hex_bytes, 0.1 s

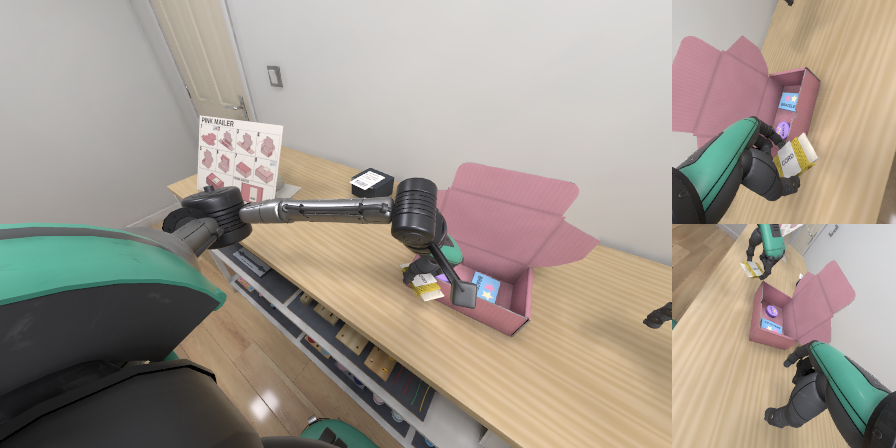R 468 341 118, 5 100 2, -49 0 87, 46, tips 15 5 125, 15 89 126, 6 43 74, -10 41 66, -21 39 59. L 152 377 270, -19 96 18, -94 -13 -30, 29, tips 15 -16 124, 15 -75 126, 6 -45 62, -10 -42 56, -22 -42 51. Base. Head 35 37. Camera 496, -3 65 76, 100 5 0

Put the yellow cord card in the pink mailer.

80080080080080080084C8008008008008008008008008008008008008008008007F27767ED8A47D28A1DB1800800800800800800800800800800800800800800800800800800800800
